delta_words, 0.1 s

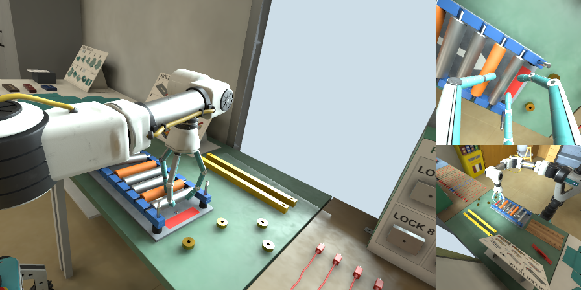R -49 397 555, 0 100 0, 75 0 -67, 52, tips 0 -40 199, 25 15 199, -25 14 199. Base. Camera 453, 6 38 92, 99 -16 0

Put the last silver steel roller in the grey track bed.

R up 4 away 1 tipaway 0 open 6t500497501i502501501m498502501 B500500500
